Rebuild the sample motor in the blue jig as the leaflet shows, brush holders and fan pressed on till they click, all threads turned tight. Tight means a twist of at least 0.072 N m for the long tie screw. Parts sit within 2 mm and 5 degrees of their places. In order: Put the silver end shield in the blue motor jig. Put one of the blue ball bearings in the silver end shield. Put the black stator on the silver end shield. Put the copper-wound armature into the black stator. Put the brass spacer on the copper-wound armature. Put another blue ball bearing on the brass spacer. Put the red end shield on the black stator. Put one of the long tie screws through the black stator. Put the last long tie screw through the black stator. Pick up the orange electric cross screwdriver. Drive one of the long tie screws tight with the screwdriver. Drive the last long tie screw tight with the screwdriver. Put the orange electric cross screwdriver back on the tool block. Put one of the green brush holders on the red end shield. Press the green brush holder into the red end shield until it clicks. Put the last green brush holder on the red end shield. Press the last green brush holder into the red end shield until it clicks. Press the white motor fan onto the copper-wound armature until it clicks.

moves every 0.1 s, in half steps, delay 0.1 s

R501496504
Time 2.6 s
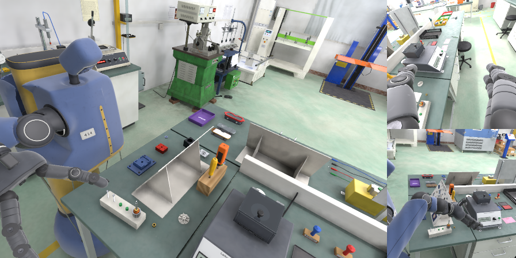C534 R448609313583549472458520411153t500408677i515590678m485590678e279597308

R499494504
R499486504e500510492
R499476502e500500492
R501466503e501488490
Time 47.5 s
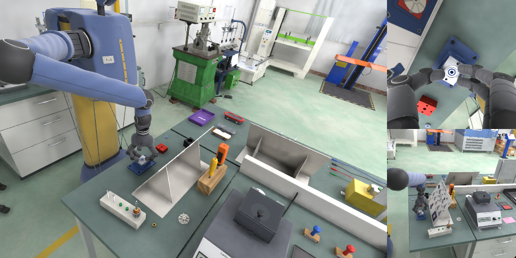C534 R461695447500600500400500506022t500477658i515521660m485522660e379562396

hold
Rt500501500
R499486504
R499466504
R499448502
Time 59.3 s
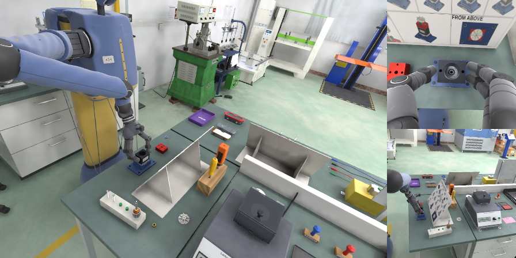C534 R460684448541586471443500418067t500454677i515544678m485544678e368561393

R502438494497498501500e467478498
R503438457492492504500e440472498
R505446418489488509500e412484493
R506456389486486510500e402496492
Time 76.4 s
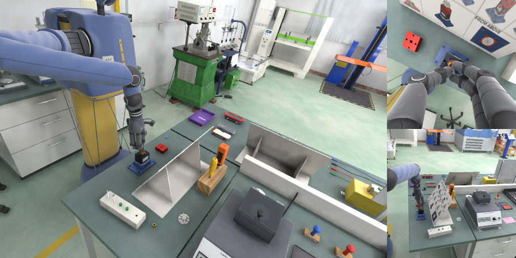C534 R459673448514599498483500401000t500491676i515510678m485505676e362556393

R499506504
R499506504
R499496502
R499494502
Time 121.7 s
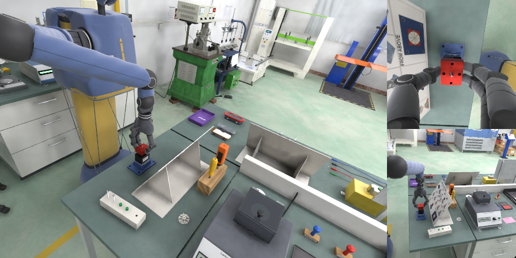C534 R461675448502600493418506557042t500468676i515532678m485532678e377548398

R497498495522500490500e422530475
R501498496522500503500
R506498502507498511500
R506498508492500512500
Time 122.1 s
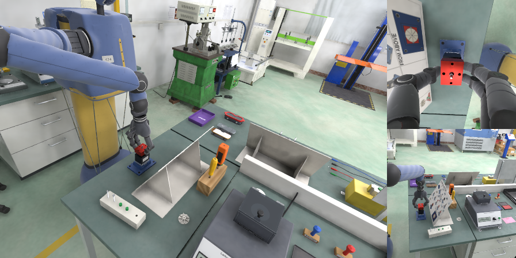C534 R461676447503600505417500556042t500468676i515532678m485532678e370551396

R504496508491500508500
R501496504495500503500
hold
hold
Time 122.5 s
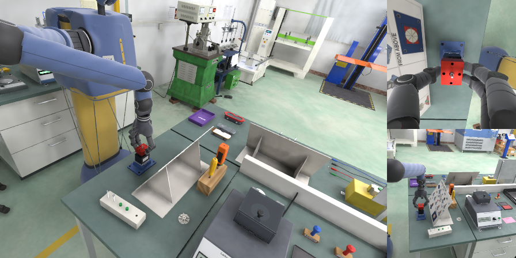C534 R461676447500600500418500557042t500468676i515532678m485532678e375549397

hold
hold
hold
hold
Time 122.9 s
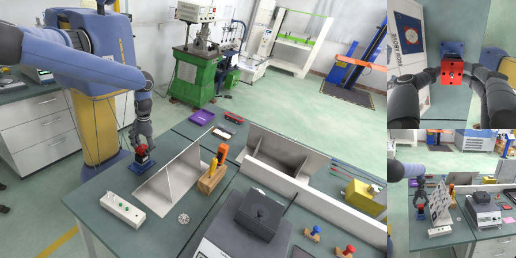C534 R461676447500600500418500557042t500468676i515532678m485532678e375549397

R497502501
R497508501501500503500
R498510499
R500506500
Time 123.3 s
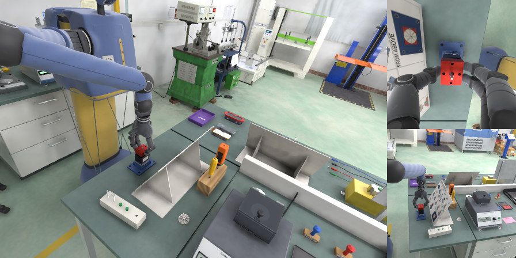C534 R461678447499600501418498557042t500468676i515532678m485532678e376550397

R497502503
R496500507
R498498508
R502498507
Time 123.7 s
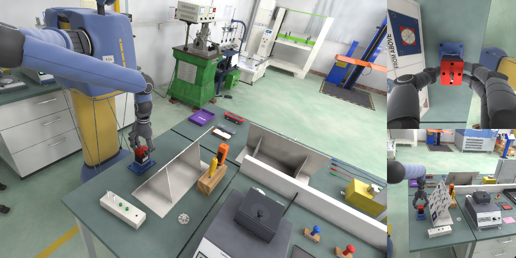C534 R461679447499600501418498557042t500468676i515532678m485532678e376551397

R505498506
R505498504
R504500501
R503500499t500523493i500480494
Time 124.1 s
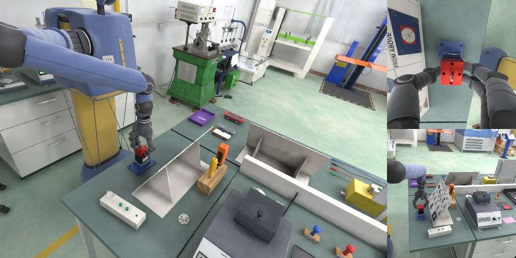C534 R461679447498600501418498557042t500468676i515532678m485532678e377551397

R499498497e490500497
R496496499e492496500
R497496503
R500496508
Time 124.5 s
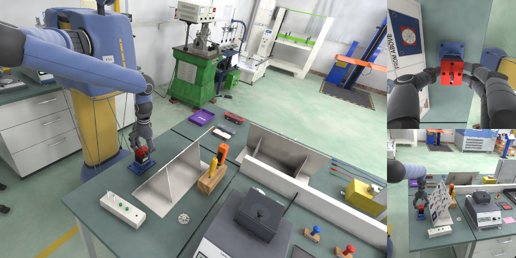C534 R461679447499600501418498557042t500468676i515532678m485532678e376550397

hold
R499498504
R499498502
hold
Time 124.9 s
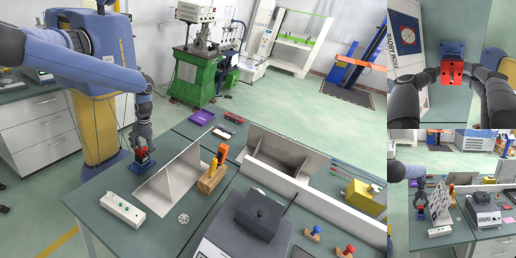C534 R461679447499600501418498557042t500468676i515532678m485532678e376550397

hold
R499498504t500512497i500490498m500490498
R499500504t500501500i500499500m500499500
Rt500499500i500501500m500501500
Rt500497500i500503500m500503500
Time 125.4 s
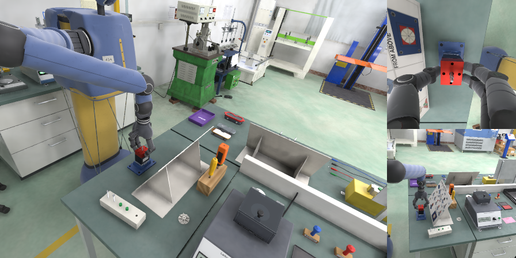C534 R461679447499600501418498557046t500465677i515533678m485534678e376551397

Rt500497500i500504500m500504500
Rt500495500i500505500m500505500
Rm500503500
Rm500502500
hold
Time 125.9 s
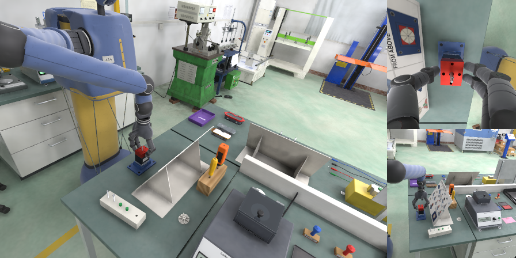C534 R461680447499600501418498557055t500461677i515538678m485538678e376551397

hold
hold
R501476503
R501454503
R499430502
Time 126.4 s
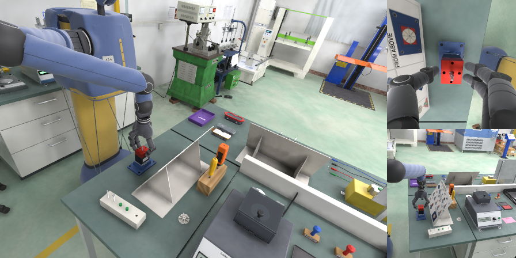C534 R461675447499600501418498557056t500460677i515539678m485538678e375548398

R496424499498496499500e474464504
R490440480493476496500e463466503
R482468459489454495500e454478498
R476490444485442493500
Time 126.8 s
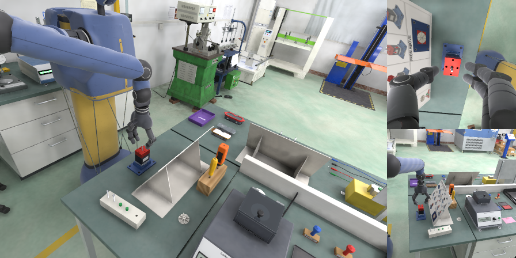C534 R459664442502600497409503542056t500460677i515539678m485538678e368541398

R475498440483440493500
R473502439483440495500
R475504440480440498500e444508491
R474508442477440499500e448510492
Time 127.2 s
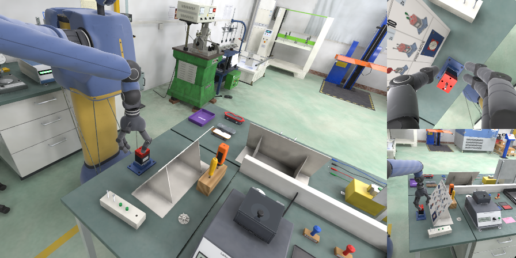C534 R454665429509599487400509498056t500460677i515539678m485538678e356543396

R476508442477440499500e442514492
R474508442477442501500e440518492
R474508442476442503500e438524491
R474508442476442503500e437524495
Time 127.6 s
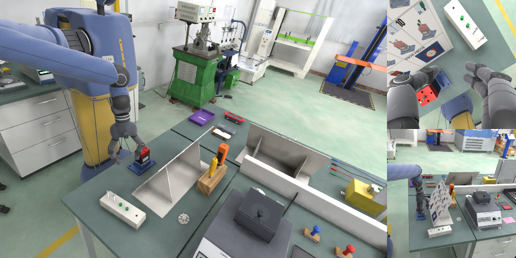C534 R449667415516596476411504455056t500460677i515539678m485538678e344545395

R474510442474444504500e432544491
R474510442471444506500e430564489
R474512442470444507500e429556492
R474512442472446510500e428556496
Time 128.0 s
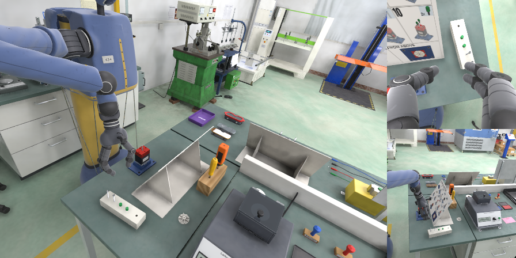C534 R444669402523591466436488424056t500460677i515539678m485538678e330554393

R476510444472450510500e427564498
R479508454474456509500
R484506464479466508500
R491502481486480504500
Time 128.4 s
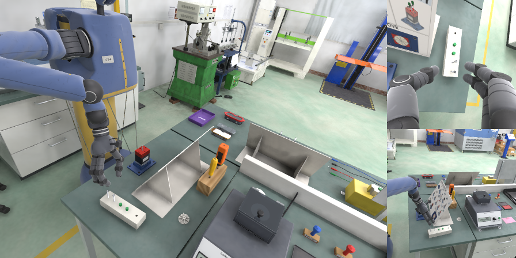C534 R440671392528587460462471412056t500460677i515539678m485538678e320563393

hold
hold
hold
R506500494510500507500t500504500i500496500m500496500
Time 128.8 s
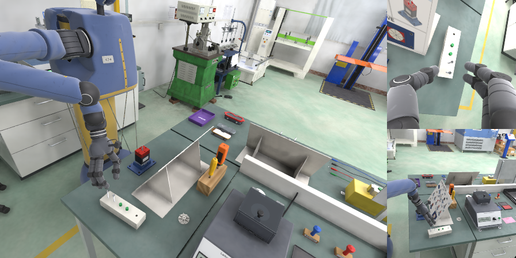C534 R439672390529586458468467411056t500460677i515539678m485538678e316564394

R512502481521500515500t500512500i500488500m500488500
R517508472531500522500t500512500i500488500
R517514472535502528500t500512500i500488500m500488500
R516522476539502529500t500511500i500488500m500488500
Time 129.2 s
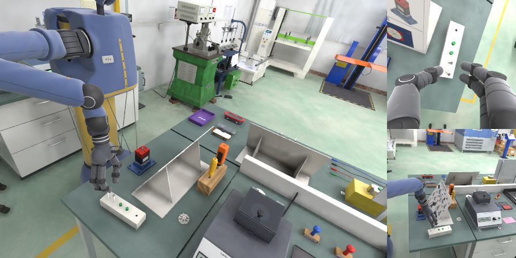C534 R442675385516596476471481406032t500472677i515527678m485527678e326561392

R512530483537500528500t500506499i500495499m500496499e586490493
R504538493524500518500t500502500i500497500m500498500e558500495
R500540500t500504499i500497499m500497499
R497536503t500512496i500490497m500490497
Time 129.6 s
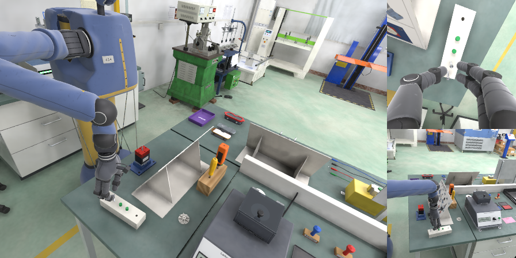C534 R443682382503600493473495404020t500478676i515521678m485521678e337560392

R499526504t500501500i500499500m500499500
R501512504t500507498i500494499m500495499
R501502503t500495503i500503502m500503502
Rt500496502
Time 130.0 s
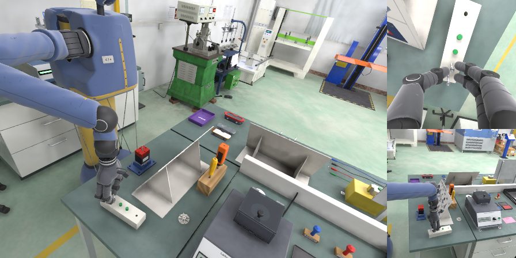C534 R443687383503600493473494404008t500486674i515515677m485516677e339563391

hold
Rt500503500i500497500m500497500
Rt500505500i500495500m500496500
R499494502t500505500m500495500
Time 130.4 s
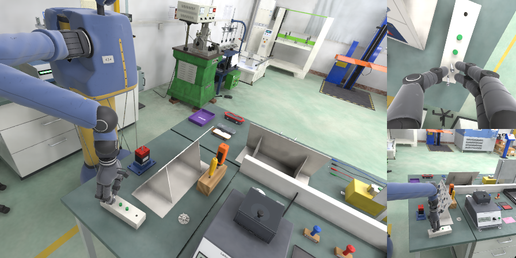C534 R443687383503600493473494404009t500484676i515515678m485516678e339563391

Rt500505500i500495500m500496500
Rt500505500i500495500m500496500
Rt500505500i500495500m500495500
Ri500496500
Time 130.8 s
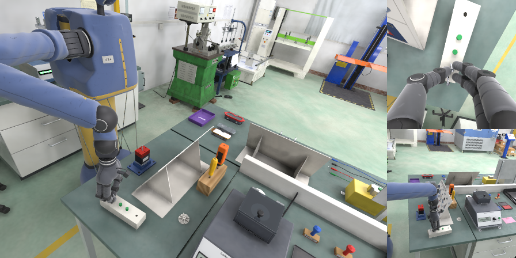C534 R443687382503600493473494404000t500490677i515510678m485511678e339563391

Rt500501500i500499500m500501500
Rt500503498i500497498m500499499
Rt500506497i500495497m500497498
Rt500507497i500494497m500495498
